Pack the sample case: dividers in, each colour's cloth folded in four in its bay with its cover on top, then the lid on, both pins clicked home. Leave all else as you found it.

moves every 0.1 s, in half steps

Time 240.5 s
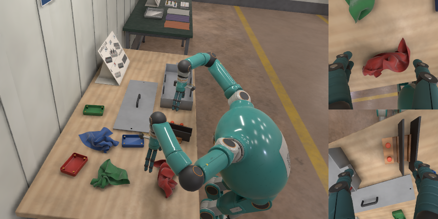C535 R541724586500600500464500407126t500425646i512574647m488574647e586679644 L509736481500600500536500593126t500575645i512426647m488426647e542692415

Rt500501500i500499500m500499500
Rt500509500i500491500m500491500
R500502497t500512500i500488500m500488500
R499508492500498500500t500511500i500489500m500489500
R497512485t500508499i500490499m500490499
R497512482500498500500t500506500i500489500m500489500
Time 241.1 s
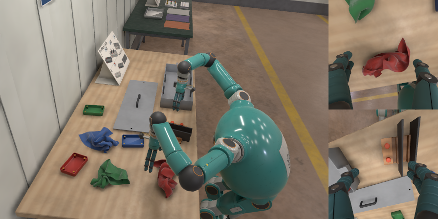C535 R541726584500600500465500406103t500439646i512559647m488559647e585679643 L509736482500600500536500593126t500575645i512426647m488426647e542692415

R498512483500498500500t500506500i500489500m500489500
R498512483500498500500t500506500i500488500m500488500
R498512483500498500500t500507500i500489500m500489500
R497514482500498500500t500508500i500489500m500489500
R495514483500498500500t500509500i500488500m500488500
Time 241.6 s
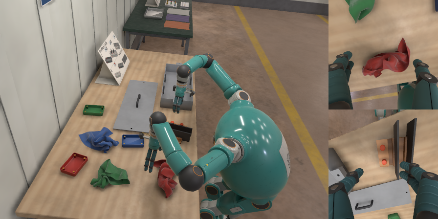C535 R540729579500600500467500406076t500449646i512542647m488542647e582680641 L509736481500600500536500593126t500575645i512426647m488426647e542692415

R497512485500496500500t500509500i500488500m500488500
R498512483t500509500i500488500m500488500
R497512482500498500500t500508500i500495500m500495500
R497512482500498500500t500511500i500494500m500494500
R498512483t500512500
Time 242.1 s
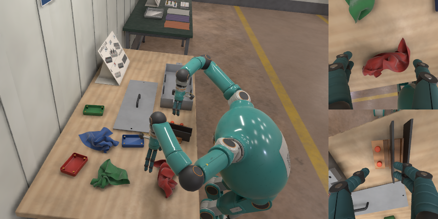C535 R540732574500600500469500405050t500462646i512529647m488529647e578681638 L509736481500600500536500593126t500575645i512426647m488426647e542692415

R498512483500498500500t500501500i500498500m500498500
R498514483500496500500t500508498i500492498m500492498
R497514482t500505500i500499500m500499500
R497514485t500508499i500496499m500496499
R497514485500498500500t500512497i500493498m500493498e492498491
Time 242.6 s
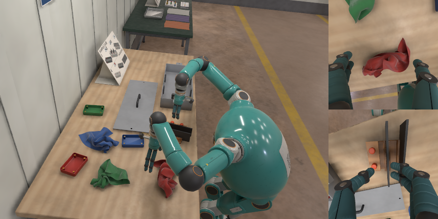C535 R539736570500600500471500404033t500473645i512523646m488523646e574683635 L509736481500600500536500593126t500575645i512426647m488426647e542692415

R499514486t500500501i500503500m500503500
R499516486499498502500t500497501
R499518489
R499520492500498500500
R498520496
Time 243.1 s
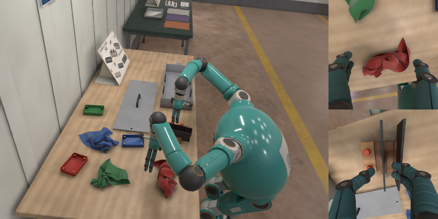C535 R539741566500600500473500404035t500474645i512526646m488526646e572684633 L509736482500600500536500593126t500575645i512426647m488426647e542691415

R498520499
R500516500
R500512500
R500506500
hold
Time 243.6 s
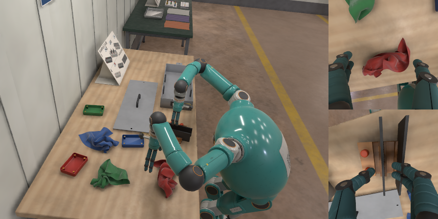C535 R538745566500600500473500404036t500473645i512526646m488526646e571686633 L509736482500600500536500593126t500575645i512426647m488426647e542691415

R500500500
hold
Rt500501500
R500502500t500505500i500492500m500492500
R500504500i500491500m500491500
R501508498t500505500i500496500m500496500
R503512500t500505500i500496500m500496500
R502516501t500503499i500498500m500498500
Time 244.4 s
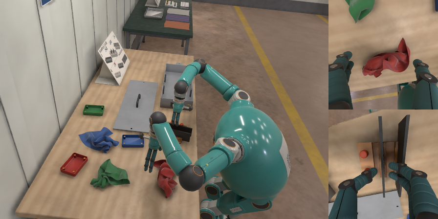C535 R539746566500600500473500404023t500480645i512519646m488519646e571686634 L509736481500600500536500593126t500575645i512426647m488426647e542691415

R502518501t500510497i500492498m500492498
R503516500t500503499i500498499m500498499
R500516500t500509497i500494498m500494498
R500516500t500499501i500500501m500500501
R500516500t500503499i500497499m500497499
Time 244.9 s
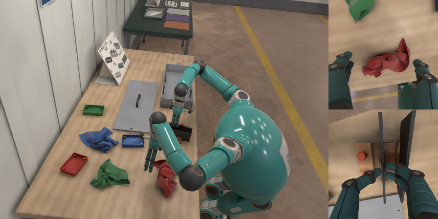C535 R539751566500600500473500404008t500488643i512513645m488513645e570689634 L509736481500600500536500593126t500575645i512426647m488426647e542691415

R500514500t500494503i500504502m500504502
R500510500t500495502
hold
hold
hold
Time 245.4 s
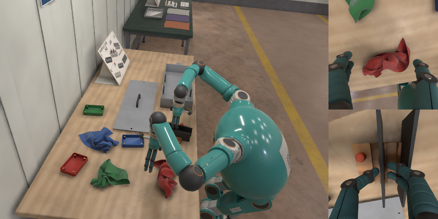C535 R539753566500600500473500404017t500483645i512516647m488516647e570690634 L509736481500600500536500593126t500575645i512426647m488426647e542691415

Rt500501500i500499500m500499500
Rt500505500i500495500m500495500
hold
Rt500505500i500495500m500495500
Rt500505500i500494500m500494500
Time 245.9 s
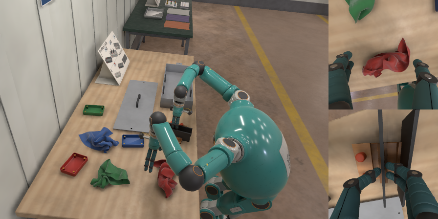C535 R539753566500600500473500404008t500487645i512512647m488512647e570690634 L509736481500600500536500593126t500575645i512426647m488426647e542691415

Rt500505500i500494500m500494500
Rt500502500i500494500m500494500
Rt500506497i500495497m500495497
Rt500518490i500487493m500487493
R500502500t500527483i500480489m500481489
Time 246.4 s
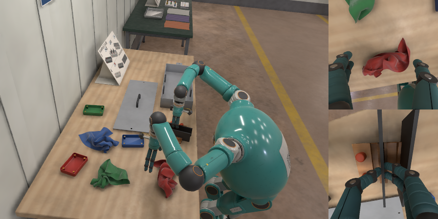C535 R539753566500600500473500404001t500490645i512508647m488508647e570690634 L509736481500600500536500593126t500575645i512426647m488426647e542691415

Rt500528483i500479489m500479489
Rm500479489
Rt500526484i500479489
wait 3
R500496500
R500492500
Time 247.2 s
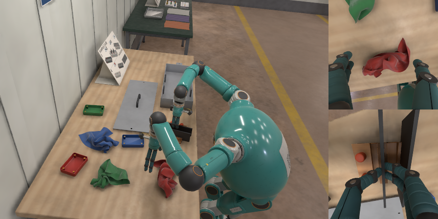C535 R539753566500600500473500404000t500491644i512508646m488508646e570690634 L509736481500600500536500593126t500575645i512426647m488426647e542691415

R500486500e504488498
R500480500e505482497
R500478500
R500478500
R502486501
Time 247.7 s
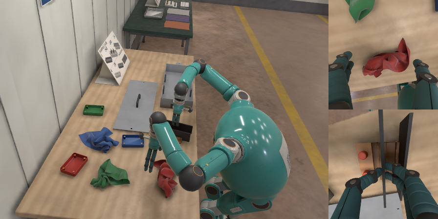C535 R539748566500600500473500404000t500491644i512508646m488508646e571687634 L509736481500600500536500593126t500575645i512426647m488426647e542692415

R500490500
hold
hold
hold
R500488500
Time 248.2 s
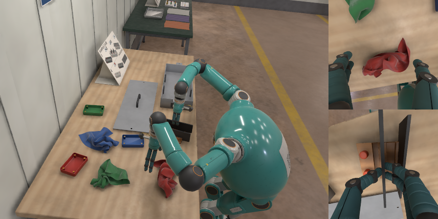C535 R539747566500600500473500404000t500491644i512508646m488508646e571686634 L509736481500600500536500593126t500575645i512426647m488426647e542692415

R500472500
R500446503
R505428509
R516432528500502500500
R526450550e546480535
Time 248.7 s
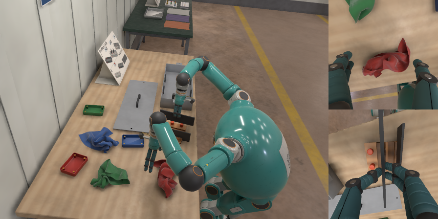C535 R540733569500600500472500404000t500491644i512508646m488508646e575681635 L508736481500600500536500593126t500575645i512426647m488426647e542692415

R533472568500502500500e556492548
R535488575e561504555
R536496576501504498500e565506553
R538496577
R539496576500504500500
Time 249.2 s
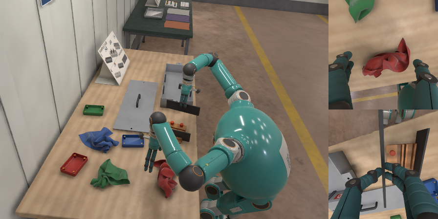C535 R550729589500600500470500405000t500491644i512508646m488508646e593681649 L509736481500600500536500593126t500575645i512426647m488426647e542692415

R538496574
R538496577501502498500
R536496576501504498500
R536498576
R536498576501502498500
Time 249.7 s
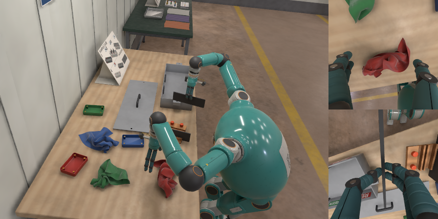C535 R560728610500600500467500406000t500491644i512508646m488508646e614686660 L509736481500600500536500593126t500575645i512426647m488426647e542692415

R538496577500504500500
R536496573500504500500
R528496554
R516498531
R506498515t500526485i500478488
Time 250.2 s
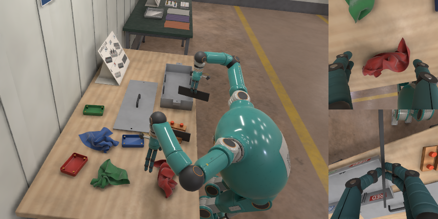C535 R569727627500600499465499406000t500491644i512508646m488508646e631690663 L509736482500600500536500593126t500575645i512426647m488426647e542692415

hold
hold
hold
B500499501
B501495505
B502489511
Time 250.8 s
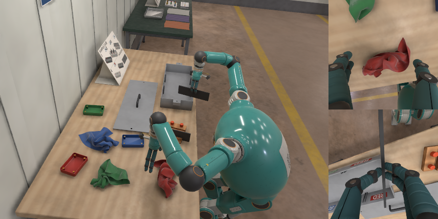C535 R568727627500600500466500406000t500491644i512508646m488508646e630690664 L509736481500600500535500594126t500575645i512426647m488426647e543692415

B503482517
R500502503 B504477522
B505473527
B506470530
B506467532
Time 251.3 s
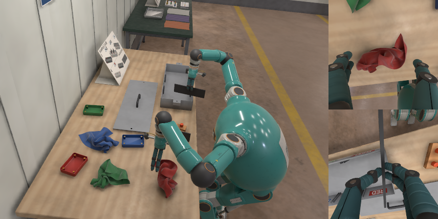C535 R561727634500600500474500403000t500491644i512508646m488508646e620690676 L515736484500600500527500596126t500575645i512426647m488426647e555692421

B506466534
B507465534
B507466534
B506468532
B505470530
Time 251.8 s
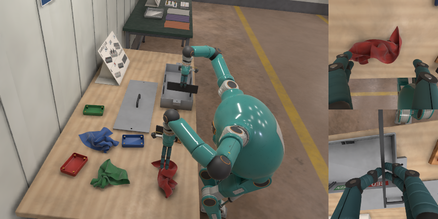C535 R550727644500600500487500401000t500491644i512508646m488508646e603690692 L524736488500600500514500599126t500575645i512426647m488426647e571692431

B505473527
B504478522
B503483517
B502488512
B501494506
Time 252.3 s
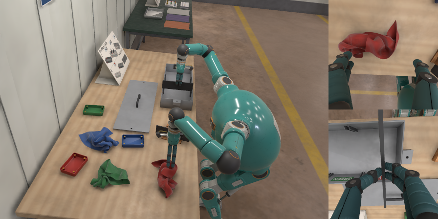C535 R543727648500600500494500400000t500491644i512508646m488508646e592690701 L529736491500600500506500600126t500575645i512426647m488426647e581692438

hold
hold
R501500511
R503502531
R506502556
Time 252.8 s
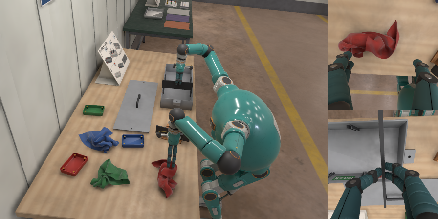C535 R543727651500600500495500400000t500491644i512508646m488508646e594690702 L529736491500600500506500600126t500575645i512426647m488426647e581692438

R508502576
R510502586
R509504587
R509504587
R509504587
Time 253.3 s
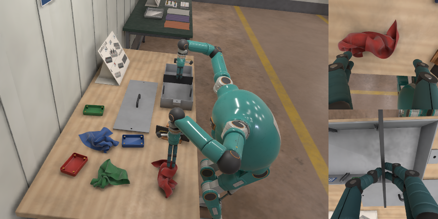C535 R545728674500600500495500400000t500491644i512508646m488508646e609693705 L529736491500600500506500600126t500575645i512426647m488426647e581692438

R509504587500502500500
R509504587
R510504586e527508501
R509504584
R507504586
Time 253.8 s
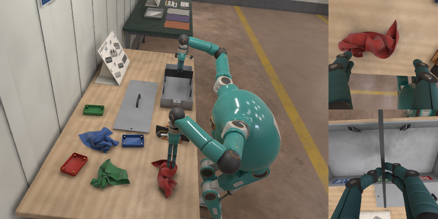C535 R548729698500600499494499400000t500491644i512508646m488508646e618694705 L529736491500600500506500600126t500575645i512426647m488426647e581692438

R509506587503502500500
R507510586
R507516578
R505522548
R502526517
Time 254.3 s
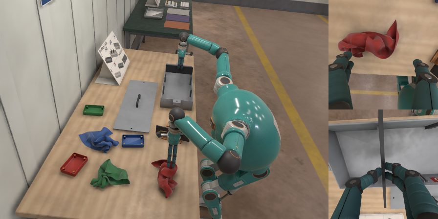C535 R550733719500600500493500400000t500491644i512508646m488508646e621694705 L529736491500600500506500600126t500575645i512426647m488426647e581692438

R499516502
hold
hold
R501502498t500525485m500478488
R501504498
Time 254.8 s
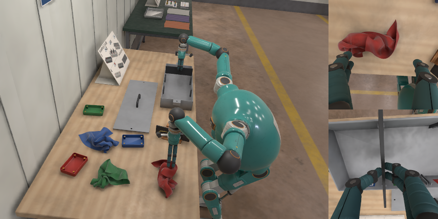C535 R550736719500600501493501400000t500491644i512508646m488508646e621694705 L529736491500600500506500600126t500575645i512426647m488426647e581692438

R501510498
R500514500
R500514500
R500514500
R500516500500502500500
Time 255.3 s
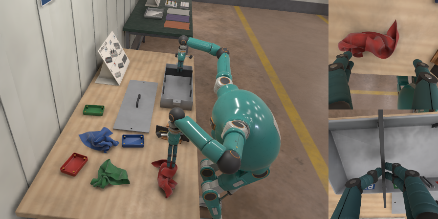C535 R550740719500600501493501400000t500491644i512508646m488508646e622694705 L529736491500600500506500600126t500575645i512426647m488426647e581692438

R500516500
R500516500
R500516500
R500514500e502506501
R500514500e502508501
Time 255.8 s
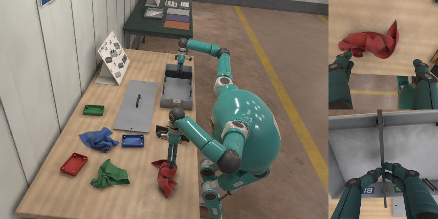C535 R550744719500600500492500400000t500491644i512508646m488508646e623695705 L529736491500600500506500600126t500575645i512426647m488426647e581692438

R500510500
R500506500
hold
hold
R500500500
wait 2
R500502500
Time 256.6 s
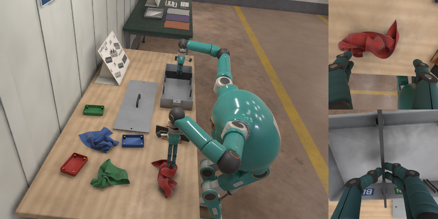C535 R550745719500600501492501400000t500491644i512508646m488508646e623695705 L529736491500600500506500600126t500575645i512426647m488426647e581692438

R500506500
R500512500
R500518500
R500520500
R500520500
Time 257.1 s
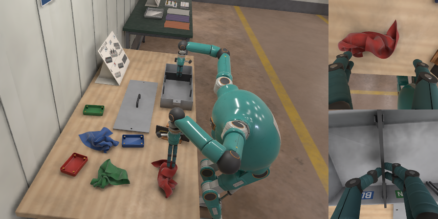C535 R550749719500600501492501400000t500491645i512508646m488508646e623695705 L529736491500600500506500600126t500575645i512426647m488426647e581692438

R498520499
R498520499
R498520499
R500520497
R500520497
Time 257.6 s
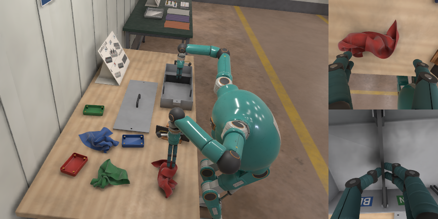C535 R550755719500600501492501400000t500491645i512508646m488508646e623695705 L529736491500600500506500600126t500575645i512426647m488426647e581692438

R500518497
R498518499
R498520499
Rt500527484m500479489
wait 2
Rt500514493i500489495m500489495
R498518499t500499500i500499500m500499500
R498514499t500499500i500501500m500501500
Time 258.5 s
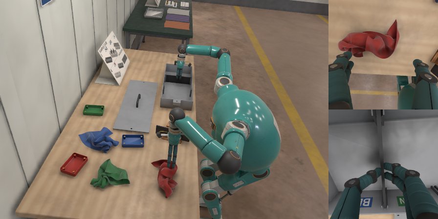C535 R550755719499600501492501400001t500489644i512507645m488507646e623695705 L529736491500600500506500600126t500575645i512426647m488426647e581692438

R500510500t500498500i500503500m500503500
R500498500t500498500i500504500m500504500
R500492500t500493500i500510500m500510500
R500492500t500489500i500511501m500511501
Rt500493501
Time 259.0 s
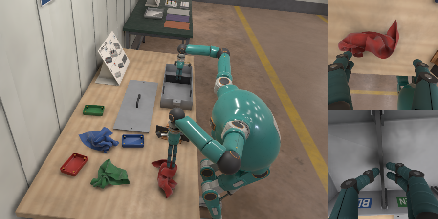C535 R550755719500600501492501400018t500481645i512516646m488516646e623695705 L529736491500600500506500600126t500575645i512426647m488426647e581692438

hold
hold
R500484500
R500464500
R500436497
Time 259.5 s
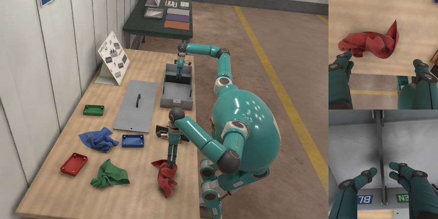C535 R550751719500600501492501400025t500478646i512520646m488520647e623695705 L529736491500600500506500600126t500575645i512426647m488426647e581692438

R500414487
R497420459
R494442428500502500500e490502502
R492470408500504500500e486508504
R491488400498504499500e485502503
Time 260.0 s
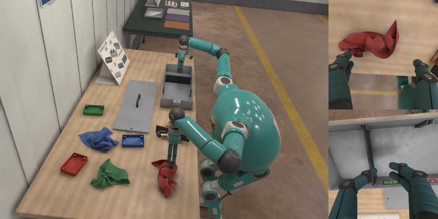C535 R549734705499600501491501400025t500478646i512520646m488520647e621695705 L529736491500600500506500600126t500575645i512426647m488426647e581692438

R492498398498504499500
R491500397
R491500397498504499500
R491500397
R491500397500504500500
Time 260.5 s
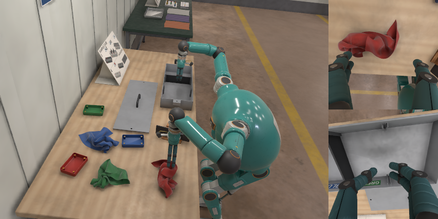C535 R546733676500600501487501401025t500478646i512520646m488520647e613693705 L529736491500600500506500600126t500575645i512426647m488426647e581691438

R491500397500504500500
R491498397497504500500
R491498397497504500500
R491500397
R491500397498504499500e415488472
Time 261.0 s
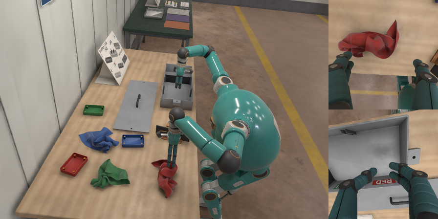C535 R544733648500600501484501401025t500478646i512520646m488520647e592691702 L529736491500600500506500600126t500575645i512426647m488426647e581691438

R491500397e412480459
R490498399500504500500
R491498397499504502500
R491500397499504502500
R491500397498504499500
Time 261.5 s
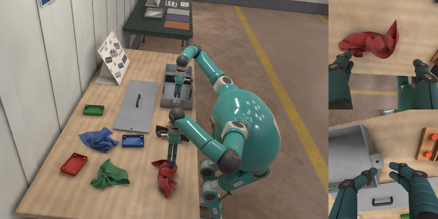C535 R541733619500600501480501402025t500478646i512520646m488520647e568686687 L529736491500600500506500600126t500575645i512426647m488426647e581692438

R491498397497504500500e428480424
R491498397499504502500e436476417
R491500397e440480412
R491500397498504499500e445486409
R491498397e455486407
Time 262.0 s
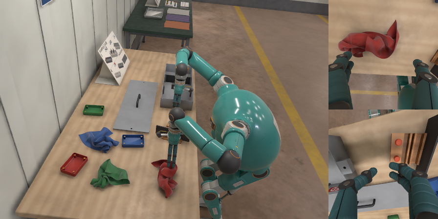C535 R539733590500600501477501403025t500478646i512520646m488520647e549681663 L529736491500600500506500600126t500575645i512426647m488426647e581691438

R491500397499504502500
R491500397499504502500
R491502397499504502500
R493508401
R493534417499502502500e486508422
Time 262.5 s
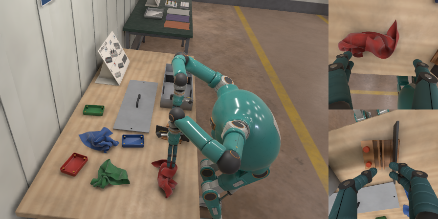C535 R537733562500600501473501404025t500478646i512520646m488520647e541680636 L529736491500600500506500600126t500575645i512426647m488426647e581692438

R494556438
R497554469498502499500
R499540492
R500520500
R500506503499500502500
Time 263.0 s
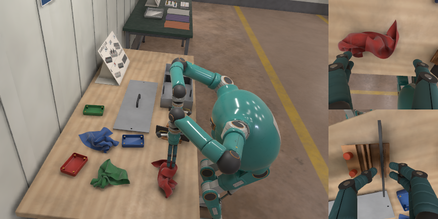C535 R536745553501600500472501404025t500478646i512520646m488520647e538685628 L529736491500600500506500600126t500575645i512426647m488426647e581692438

hold
hold
R497504500
R497510500
R496518502
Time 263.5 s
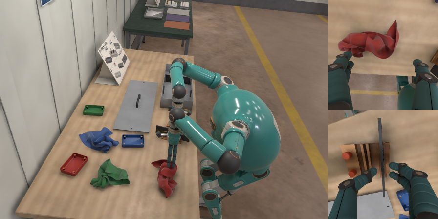C535 R536746554500600500472500404025t500478646i512520646m488520647e538685628 L529736491500600500506500600126t500575645i512426647m488426647e581692438

R496526502500498500500
R496530502
R499530502
R500522500
R500514500
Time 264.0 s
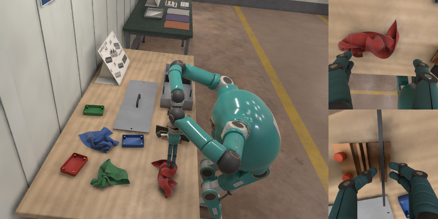C535 R535753554500600500473500404025t500478646i512520646m488520647e537689628 L529736491500600500506500600126t500575645i512426647m488426647e581692438

hold
hold
hold
Rt500506500i500495500m500495500
hold
Rt500506500i500495500m500495500
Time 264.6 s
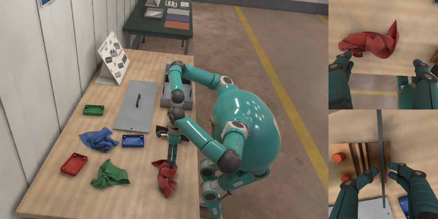C535 R535754554500600500473500404018t500482646i512517647m488517647e537690628 L529736491500600500506500600126t500575645i512426647m488426647e581692438

Rt500506500i500495500m500495500
Rt500506500i500495500m500495500
Rt500506500i500495500m500495500
Rt500506500i500495500m500495500
Rt500506500i500495500m500495500
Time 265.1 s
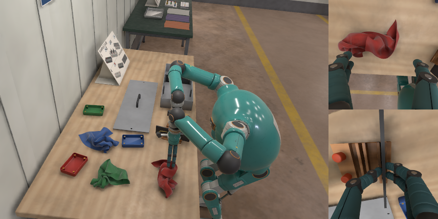C535 R535754554500600500473500404004t500490646i512511647m488511647e537690628 L529736491500600500506500600126t500575645i512426647m488426647e581692438

Rt500502499i500499500m500499500
Rt500512494i500491496m500491496
Rt500522486i500483491m500483491
Rt500528482i500477488m500477488
hold
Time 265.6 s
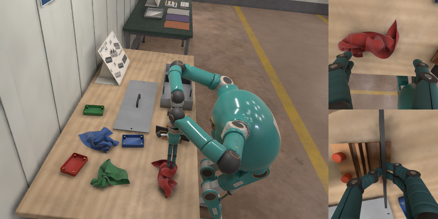C535 R535754554500600500473500404000t500493645i512510646m488510646e537690629 L529736491500600500506500600126t500575645i512426647m488426647e581692438

hold
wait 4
R500486500
R500468500e509474502
R500438500
R502414504
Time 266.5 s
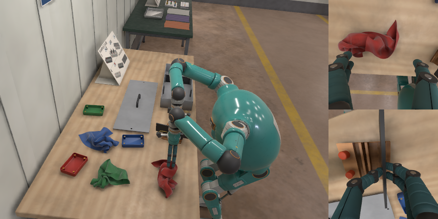C535 R535747554500600500473500404000t500493645i512510646m488509646e538685629 L529736491500600500506500600126t500575645i512426647m488426647e581692438

R504410521
R504420539500498500500
R505446566500496500500
R509474587e520488580
R510490596501496498500e522496590
